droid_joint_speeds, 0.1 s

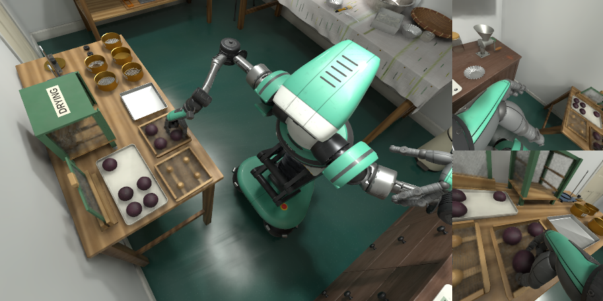R joints 98 93 -73 133 -123 75 -83, 522 -342 21, 23 23 -95, 70 -71 0, 35, tips 15 9 124, 15 74 126, 6 45 64, -10 42 57, -22 42 52. L joints 75 116 31 109 -48 110 -74, 244 286 432, 46 -63 -63, -65 -72 24, 96, tips 15 12 123, 21 -106 124, 4 -106 125, -13 -107 122, -28 -104 102. Torso joints 86. Base. Camera 726 228 891, -34 -38 -86, -82 57 8

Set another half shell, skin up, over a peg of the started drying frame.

[0.00, 0.00, 0.00, 0.00, 0.00, 0.00, 0.00, 0.63, 0.011, -0.011, 0.000, -0.001, 0.021, 0.000, 0.000, 0.000, 0.000, 0.000, 0.000, 0.000, 0.000, 0.000, 0.000, 0.00, 0.00, 0.00, 0.00, 0.00, 0.00, 0.00, 0.00, 0.000, 0.000, 0.000, 0.000, 0.000, 0.000, 0.000, 0.000, 0.000, 0.000, 0.000, 0.000, 0.000, 0.000, 0.000, 0.000, 0.000, 0.000, 0.00]
